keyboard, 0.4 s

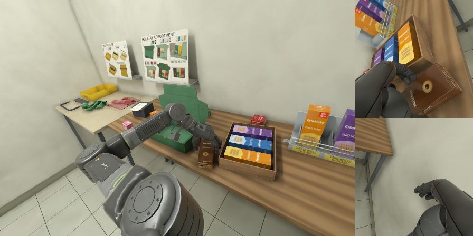R 239 203 -336, 0 100 0, 98 0 18, 96, tips 15 -12 123, 21 106 124, 4 106 125, -13 107 122, -28 104 102. L 56 454 498, 4 99 17, -97 0 25, 71, tips 15 -4 124, 23 -90 126, 6 -89 126, -10 -40 66, -22 -39 59. Base. Head 80 28. Camera 494, -8 49 87, 99 15 0

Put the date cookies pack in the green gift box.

L> x32 thumb 1 -16 -1 index 0 9 0 middle 0 9 -2 ring 0 0 -3 little 1 -1 -3
